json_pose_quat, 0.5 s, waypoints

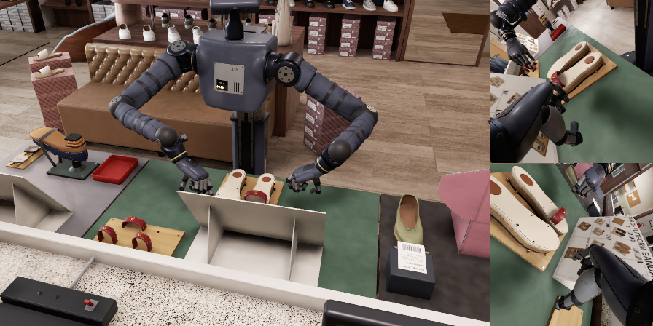R 538 41 115, 25 1 -97, -7 100 -1, 64, tips 15 -7 124, 15 100 125, 6 44 74, -10 41 65, -21 39 59. L 385 374 99, 0 0 -100, -8 100 0, 27, tips 17 -18 106, 16 -77 107, 6 -43 74, -10 -40 66, -21 -39 59. Camera 1548 599 988, -78 -30 -55, -34 94 -1
{"right": {"position": [0.538, 0.041, 0.115], "rotation": [0.126, -0.036, 0.991, 0.000], "gripper": 0.064, "thumb": [0.015, -0.007, 0.124], "index": [0.015, 0.100, 0.125], "middle": [0.006, 0.044, 0.074], "ring": [-0.010, 0.041, 0.065], "little": [-0.021, 0.039, 0.059]}, "left": {"position": [0.385, 0.374, 0.099], "rotation": [0.001, -0.039, 0.999, 0.001], "gripper": 0.027, "thumb": [0.017, -0.018, 0.106], "index": [0.016, -0.077, 0.107], "middle": [0.006, -0.043, 0.074], "ring": [-0.010, -0.040, 0.066], "little": [-0.021, -0.039, 0.059]}}

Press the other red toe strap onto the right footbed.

{"right": {"position": [0.641, -0.125, 0.101], "rotation": [0.130, -0.040, 0.991, 0.005]}, "left": {"index": [0.016, -0.076, 0.108], "middle": [0.006, -0.044, 0.074]}}
